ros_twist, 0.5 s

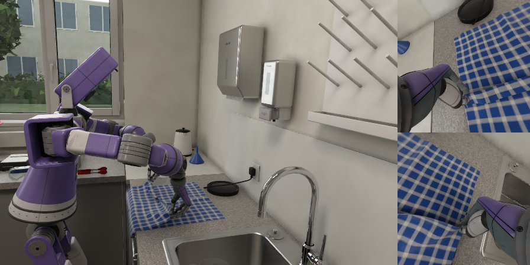R 435 -168 963, -51 9 -86, 84 -15 -52, 0, tips 14 43 124, 22 49 125, 7 51 126, -12 47 122. L 389 243 968, -38 -14 -91, -86 -31 41, 7, tips 15 -37 124, 21 -57 127, 4 -61 125, -13 -59 122. Camera 220 -1231 1524, 28 94 -19, 96 -28 4

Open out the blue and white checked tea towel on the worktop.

right_twist: {linear: {x: 0.010, y: -0.004, z: -0.019}, angular: {x: 0.02, y: 0.19, z: 0.10}}
right_gripper: {position: 0.000}
right_thumb: {thumb_x: 0.000, thumb_y: 0.000, thumb_z: 0.000}
right_index: {index_x: 0.000, index_y: 0.000, index_z: 0.000}
right_middle: {middle_x: 0.000, middle_y: 0.000, middle_z: 0.000}
right_ring: {ring_x: 0.000, ring_y: 0.000, ring_z: 0.000}
left_twist: {linear: {x: 0.010, y: 0.000, z: 0.024}, angular: {x: 0.02, y: -0.06, z: -0.05}}
left_gripper: {position: 0.039}
left_thumb: {thumb_x: 0.000, thumb_y: 0.008, thumb_z: 0.002}
left_index: {index_x: 0.000, index_y: -0.008, index_z: -0.001}
left_middle: {middle_x: -0.001, middle_y: -0.007, middle_z: 0.000}
left_ring: {ring_x: 0.001, ring_y: -0.008, ring_z: -0.001}
